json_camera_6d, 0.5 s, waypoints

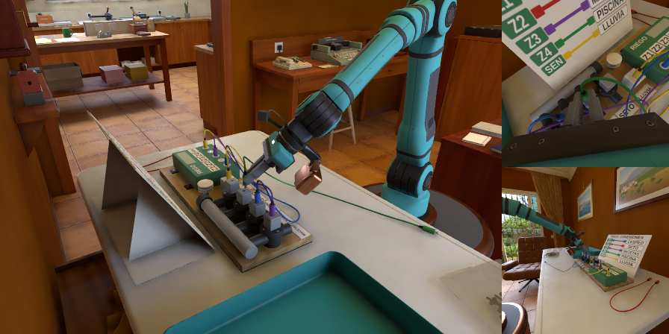R -5 24 873, -71 64 31, -3 -46 89, 12. Camera 558, -1 -89 -46
{"arm": {"position": [-0.005, 0.024, 0.873], "rotation": [-0.708, -0.615, -0.346, -0.032, -0.461, 0.887], "gripper": 0.012}}

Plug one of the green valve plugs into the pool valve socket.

{"arm": {"position": [-0.009, 0.040, 0.881], "rotation": [-0.707, -0.617, -0.346, -0.032, -0.461, 0.887], "gripper": 0.000}}
